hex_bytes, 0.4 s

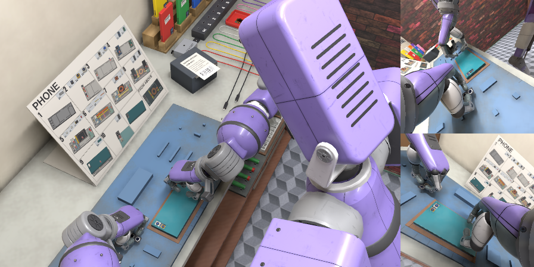R -45 1008 607, 0 100 0, -88 0 47, 7, tips 18 31 106, 18 63 108, 6 44 74, -10 40 66. L -169 1029 490, 1 100 2, -58 2 -81, 4, tips 18 -32 107, 18 -59 108, 7 -44 67, -10 -40 59. Base. Camera 1057, 0 78 63, 100 0 0

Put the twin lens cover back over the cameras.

800800800800800800EC580080080080080080080080080080080080089B66E7A97F98287AEFFF7F37FD7FC8008008008008007EC8007F87F3800800800
